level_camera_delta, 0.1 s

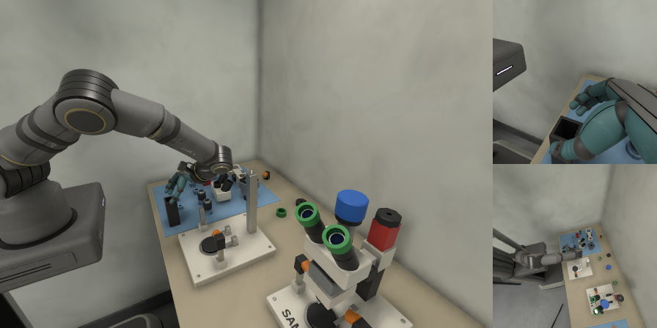R -236 396 600, -58 77 -29, -45 0 89, 49, tips 12 9 104, 18 70 105, 4 70 105. Base. Camera 1284, 0 44 90, 100 1 0

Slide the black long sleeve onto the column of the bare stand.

R500520499500500500499t500500500i500500500m500500500 B500500500
